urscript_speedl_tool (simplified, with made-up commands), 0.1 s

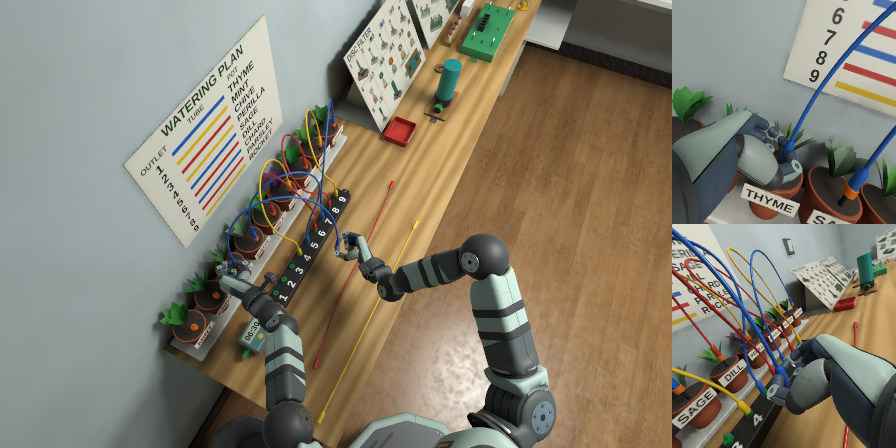R -9 1036 507, -92 29 26, 27 0 96, 2, tips 15 28 91, 15 47 92, 5 38 53, -9 37 47. L -275 1012 447, -14 32 94, 99 13 10, 2, tips 16 -27 91, 15 -46 92, 6 -38 53, -9 -36 47. Base. Camera 1151, -1 88 48, 100 1 0

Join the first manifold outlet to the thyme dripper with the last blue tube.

right: speedl(in_tool([0.000, 0.000, 0.000, 0.00, 0.00, 0.00]), a=5)
right: rq_move(255)
right: set_thumb([0.000, 0.000, 0.000])
right: set_index([0.000, 0.000, 0.000])
right: set_middle([0.000, 0.000, 0.000])
right: set_ring([0.000, 0.000, 0.000])
left: speedl(in_tool([0.001, -0.001, -0.015, 0.00, 0.00, 0.00]), a=5)
left: rq_move(247)
left: set_thumb([0.000, 0.000, 0.000])
left: set_index([0.000, 0.000, 0.000])
left: set_middle([0.000, 0.000, 0.000])
left: set_ring([0.000, 0.000, 0.000])
set_base([0.000, 0.000, 0.00])
